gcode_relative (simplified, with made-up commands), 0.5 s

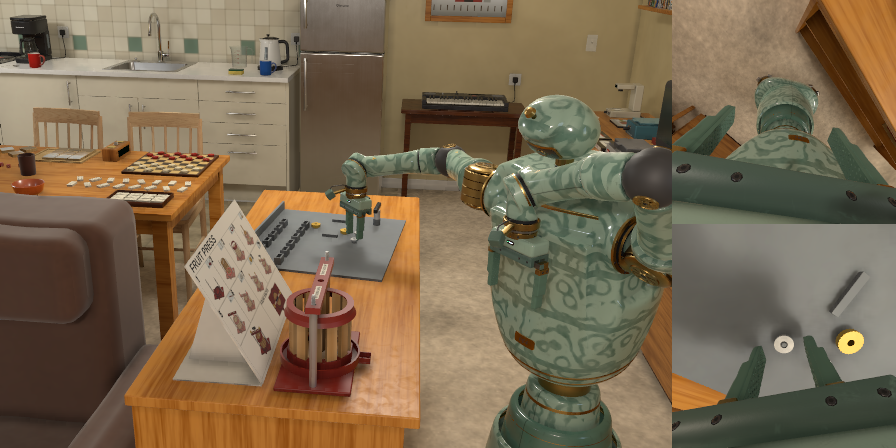R 133 -750 42, 1 0 -100, 2 -100 0, 46. L 287 73 226, 0 0 -100, 0 -100 0, 110. Base. Camera 1256 973 832, -49 -80 -35, -86 52 2

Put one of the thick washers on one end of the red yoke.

T1 G91 G1 X0.5 Y0.9 Z-12.3 A0.0 B-0.4 C0.0 S45.9
